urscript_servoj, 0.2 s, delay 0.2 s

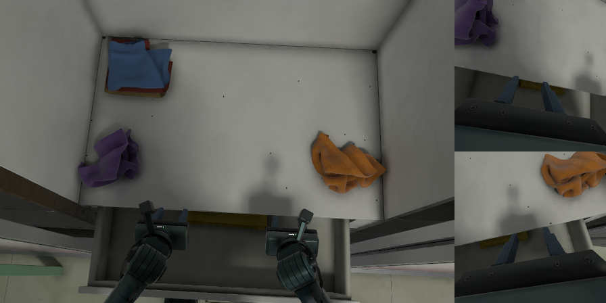R joints -4 16 -33 133 -11 -95 34, 364 -136 861, 55 -4 -83, -2 -100 4, 50. L joints -6 19 -27 136 0 -88 35, 370 139 870, 58 -10 -81, -3 -99 10, 47. Torso joints 426. Base. Camera 237 15 1916, 27 0 -96, 5 -100 1
servoj([-0.0733, 0.2706, -0.5767, 2.3251, -0.1883, -1.6581, 0.5954]) # right
rq_move(138) # right
servoj([-0.1130, 0.3364, -0.4723, 2.3701, 0.0000, -1.5282, 0.6039]) # left
rq_move(146) # left
set_torso([0.426])
set_base([0.000, 0.000, 0.0000])

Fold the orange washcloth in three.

servoj([-0.0261, 0.3525, -0.4483, 2.3294, -0.0587, -1.6797, 0.5425]) # right
servoj([-0.0325, 0.3522, -0.3786, 2.3301, 0.1506, -1.5236, 0.5593]) # left
